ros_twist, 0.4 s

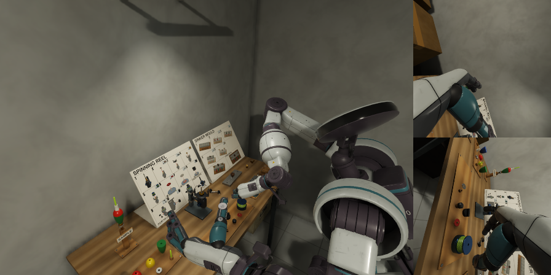R 550 60 95, 50 -46 -73, 68 73 0, 38, tips 21 18 153, 21 98 155, 8 55 93. L 450 531 409, 68 -72 12, -72 -65 24, 119, tips 21 14 152, 30 -130 154, 6 -130 154. Base. Camera 170 866 817, 54 -73 -41, -81 -58 -3

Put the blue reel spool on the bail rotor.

right_twist: {linear: {x: -0.004, y: -0.007, z: -0.032}, angular: {x: -0.04, y: -0.04, z: 0.08}}
right_gripper: {position: 0.038}
right_thumb: {thumb_x: 0.000, thumb_y: 0.000, thumb_z: 0.000}
right_index: {index_x: 0.000, index_y: 0.000, index_z: 0.000}
right_middle: {middle_x: 0.000, middle_y: 0.000, middle_z: 0.000}
left_twist: {linear: {x: 0.000, y: 0.000, z: 0.000}, angular: {x: 0.00, y: 0.00, z: 0.00}}
left_gripper: {position: 0.119}
left_thumb: {thumb_x: 0.000, thumb_y: 0.000, thumb_z: 0.000}
left_index: {index_x: 0.000, index_y: 0.000, index_z: 0.000}
left_middle: {middle_x: 0.000, middle_y: 0.000, middle_z: 0.000}
cmd_vel: {linear: {x: 0.000, y: 0.000}, angular: {z: 0.000}}
